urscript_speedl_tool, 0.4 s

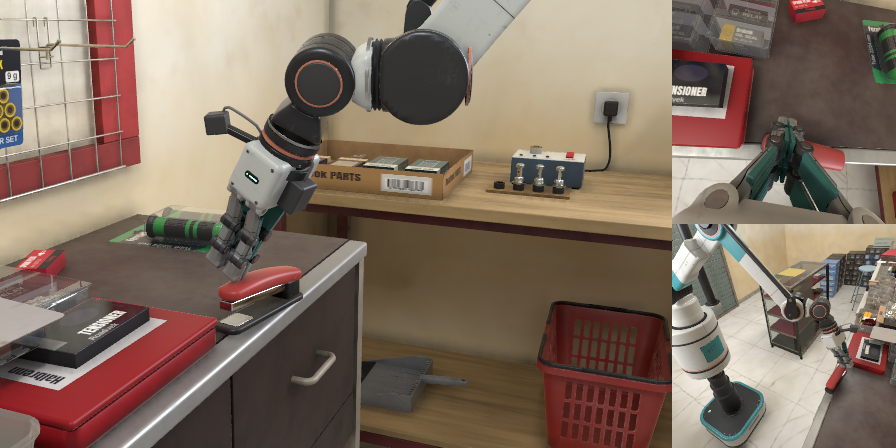R -121 269 822, -44 87 24, 49 0 87, 0. Camera 1261, 0 27 96, 100 -1 0

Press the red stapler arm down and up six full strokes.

speedl(in_tool([-0.008, -0.001, 0.015, 0.00, 0.00, 0.00]), a=5)
rq_move(255)
